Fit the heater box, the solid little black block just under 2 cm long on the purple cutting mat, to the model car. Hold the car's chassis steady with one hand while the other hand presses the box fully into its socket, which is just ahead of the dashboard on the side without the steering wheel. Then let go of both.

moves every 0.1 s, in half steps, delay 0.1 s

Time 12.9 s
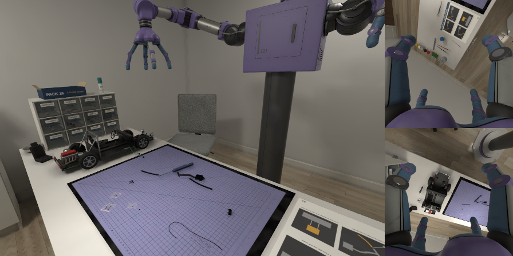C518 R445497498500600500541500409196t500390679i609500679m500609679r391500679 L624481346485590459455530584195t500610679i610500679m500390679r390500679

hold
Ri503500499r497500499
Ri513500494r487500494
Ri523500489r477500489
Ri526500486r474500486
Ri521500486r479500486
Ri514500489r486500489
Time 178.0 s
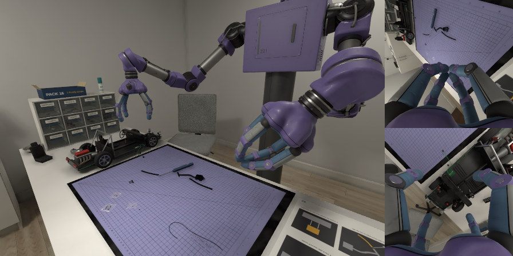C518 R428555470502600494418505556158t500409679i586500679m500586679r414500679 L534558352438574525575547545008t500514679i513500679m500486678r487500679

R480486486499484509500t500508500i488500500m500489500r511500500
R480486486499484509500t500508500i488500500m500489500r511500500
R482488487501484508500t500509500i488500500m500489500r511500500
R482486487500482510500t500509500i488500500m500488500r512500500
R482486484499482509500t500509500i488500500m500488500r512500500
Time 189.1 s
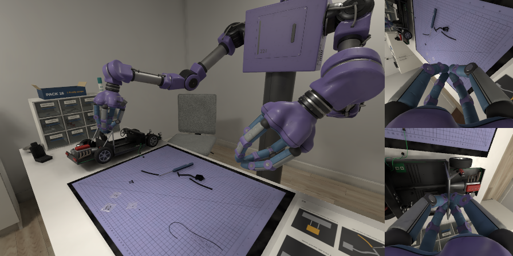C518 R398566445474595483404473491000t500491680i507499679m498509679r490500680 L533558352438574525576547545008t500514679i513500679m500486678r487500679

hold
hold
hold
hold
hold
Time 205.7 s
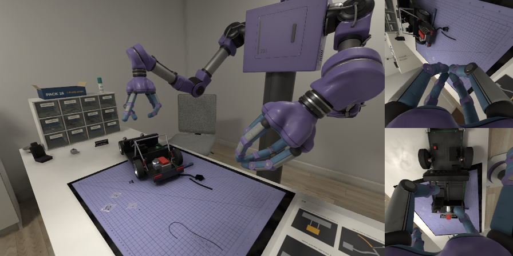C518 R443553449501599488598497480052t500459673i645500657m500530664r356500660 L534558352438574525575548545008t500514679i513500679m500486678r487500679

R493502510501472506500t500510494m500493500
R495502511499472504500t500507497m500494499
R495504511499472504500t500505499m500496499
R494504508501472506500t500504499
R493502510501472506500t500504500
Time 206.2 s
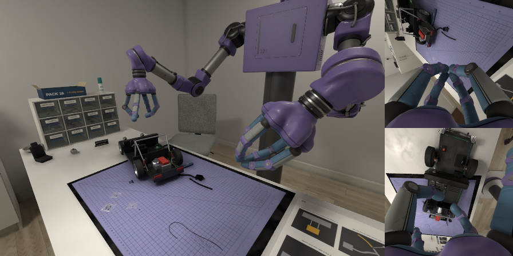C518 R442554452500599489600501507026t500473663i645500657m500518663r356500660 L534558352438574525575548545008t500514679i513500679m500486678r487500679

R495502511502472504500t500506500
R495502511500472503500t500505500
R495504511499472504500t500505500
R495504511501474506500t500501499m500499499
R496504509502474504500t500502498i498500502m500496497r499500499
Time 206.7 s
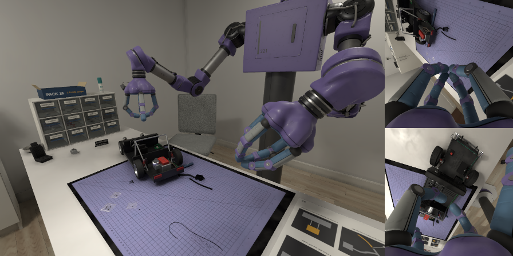C518 R440555455499599489594505533016t500480663i645500657m500516663r356500660 L534558352438574525575548545008t500514679i513500679m500486678r487500679

R494502508500476503500t500501499i500501500m500499499r498500498
R496504509500480503500t500503499i498500503m500497498r500500499
R497506508502484501500t500504498i494500505m500495497r503500503 L499500502
R498508503503490500500t500504498i492500506m500494497r507500505 L495502504502500501500
R498508503501494498500i492500506m500496498r507500506 L487502508
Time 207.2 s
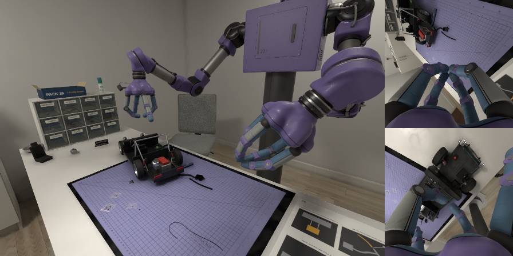C518 R439556457498600490585507552009t500484661i643500660m500512660r360500663 L534558352438574525575548545008t500514679i513500679m500486678r487500679

R500508503502498497500t500498503i506500495m500506504r493500493 L474502516502504504500
R500510503502500497500i508500494 L463502525504506508500
R500510500502500497500i508500494 L452504532505506511500
R500508503503500495500 L442502540506508512500
R500510503r498500499 L434502544508510513500
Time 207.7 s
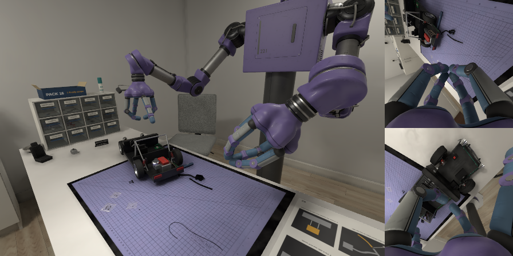C518 R439559458501600492584503554012t500484663i645500658m500515662r356500658 L526559358435570530574550544008t500514679i513500679m500486678r487500679

R500510503502500497500 L429504545508510513500
R500510503505498496500 L429504548508510513500
R499510502 L429504548508510513500
R502510501502500497500 L430504546507508515500
R502508501502500497500 L432504547507508515500
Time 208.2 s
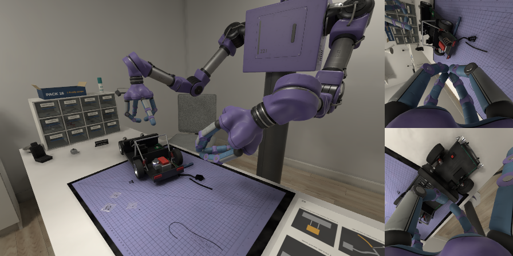C518 R439561458504600496584499555013t500483663i646500657m500516663r354500657 L507560371431559541572555541008t500514679i513500679m500486678r487500679

R500510500502500497500 L433504546508510513500
R500510503502500497500 L437506544508508513500
R500510503502500497500 L444508541505506511500
R500510500 L452512537504506508500
R500510500 L458514532505504506500
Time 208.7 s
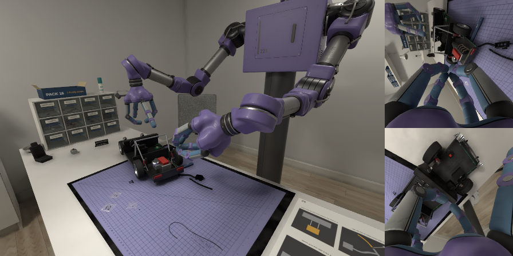C518 R439564459507600498583495555013t500483663i646500657m500516663r354500657 L489561383428548551569561539008t500514679i513500679m500486678r487500679

R500510500 L463516528504502505500
R500512500 L469518527502502504500
R500512500 L471518524500502503500
R500512500 L472520522500502503500
R500510500 L472518522500502503500
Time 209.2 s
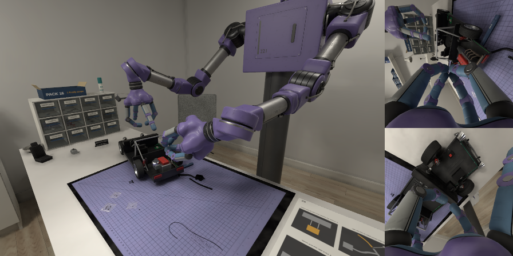C518 R439567459508600498583494555013t500483663i646500657m500516663r354500657 L479565391428543555567563539008t500514679i513500679m500486678r487500679

R500510500 L479516519500502503500
R502510501 L485510514
R502508501 L491508509502500501500
R500506500 L494506505
R500504500
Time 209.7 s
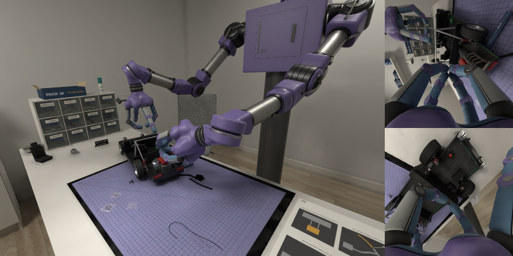C518 R439570459508600498583495555013t500483663i646500657m500516663r354500657 L474568396428541556566564538008t500514679i513500679m500486678r487500679

R500504500
hold
hold
hold
R500502500
R500506500 L499502502
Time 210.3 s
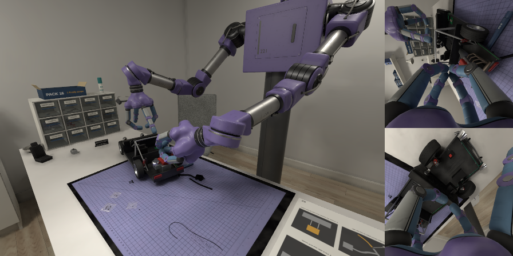C518 R439570459508600498583495555013t500483663i646500657m500516663r354500657 L474569396428541556566564538008t500514679i513500679m500486678r487500679

R500512500 L499506502498500499500
R501516498 L499508502
R501522498 L499512502498500499500
R501526498 L499514502497500498500
R500528497 L499514502
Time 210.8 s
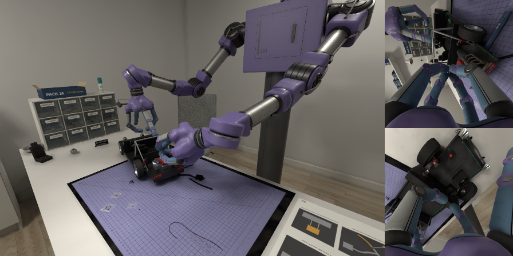C518 R439575459508600498583494555013t500483663i646500657m500516663r354500657 L473571396429542556567564538008t500514679i513500679m500486678r487500679

R500526497 L499512502497500498500
R501522498 L499512502
R500520500 L498510503500500497500
R500516500500502500500 L499508502
R501512498 L500504500498500499500
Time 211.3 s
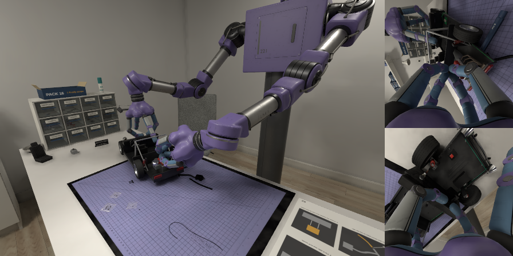C518 R439581459508600498584494555013t500484663i646500657m500516663r354500657 L473574397430544555568563536008t500514679i513500679m500486678r487500679

R501508498
hold
R500502500
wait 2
L500502500
hold
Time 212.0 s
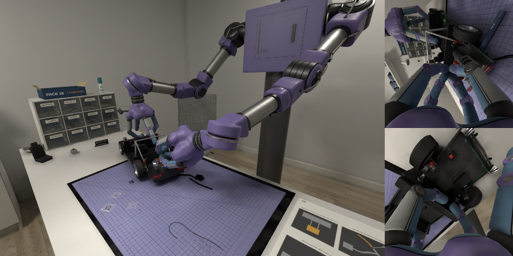C518 R439583458508600498584494554013t500484663i646500657m500516663r354500657 L473575397430545555568563536008t500514679i513500679m500486678r487500679

L500502500
L500502500
hold
L500504500r499500500
Rm499501501
hold
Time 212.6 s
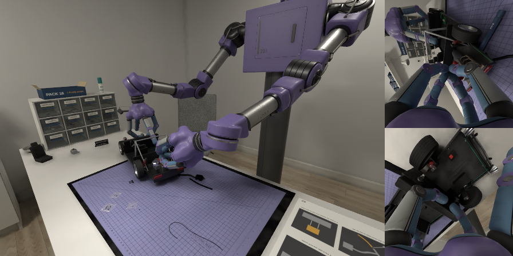C518 R439583458508600498584494554013t500484663i646500657m500516663r354500657 L473575397429545555568563536008t500514679i513500679m500486679r488500678

hold
Lr497501501
hold
Rm500501500 Lr497501502
Lr497501502
Lr496501502
hold
L499504502
hold
L500504503r496502502
Rm499500500 L500506503
Lr495502502
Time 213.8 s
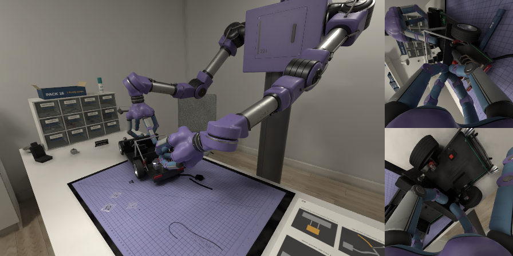C518 R439583458508600498584494554014t500484663i646500657m500517663r354500657 L473576397429545555568564536008t500514679i513500679m500486679r487499678

hold
L503506502r494503502
Lr494503503
Rm499499499
Rt500501500 Lr493504503
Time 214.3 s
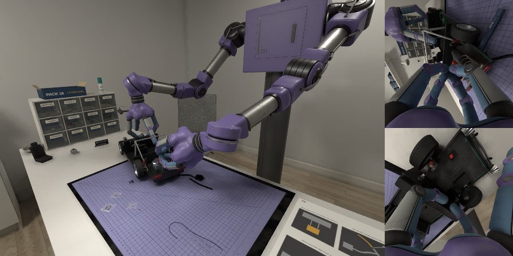C518 R439583458508600498584494554013t500484663i646500657m500516663r354500657 L473576397429545555568564536009t500514679i513500679m500486679r488499678

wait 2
R500504500 Lr493505503
R500506500m498499500 Lr492505503
R500510500502500501500 L500508503r492505504
R500512500
R501510498t500499499 Lr491505504
R501508498499500502500 L503506502r491505504
